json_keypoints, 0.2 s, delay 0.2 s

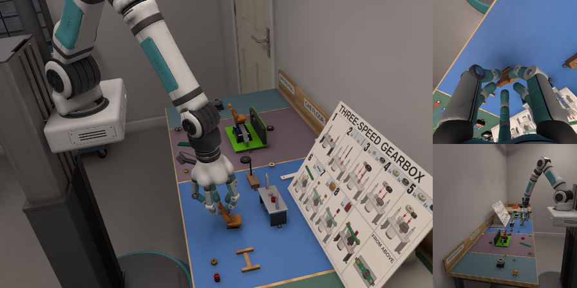R 389 -307 81, 7 -1 -100, 98 -17 7, 34, tips 0 -25 147, 24 -8 147, 15 21 146, -15 20 146, -24 -8 147. Base. Camera 313 -1048 709, 10 85 -52, 98 -18 -11
{"arm": {"points": [380.0, -306.8, 200.3, 362.1, -303.0, 78.6, 415.3, -312.0, 82.5], "thumb": [0.0, -24.6, 146.7], "index": [23.8, -7.6, 146.7], "middle": [14.6, 20.6, 146.4], "ring": [-15.1, 20.5, 146.2], "little": [-24.0, -8.2, 146.5]}, "base": [0.0, 0.0, 0.000]}

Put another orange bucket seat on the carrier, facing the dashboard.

{"arm": {"points": [380.0, -306.7, 200.5, 366.2, -303.7, 79.1, 411.3, -311.3, 82.4], "thumb": [0.0, -19.4, 146.7], "index": [18.8, -6.6, 146.7], "middle": [12.6, 16.6, 146.4], "ring": [-12.1, 17.5, 146.2], "little": [-19.4, -6.1, 146.5]}}
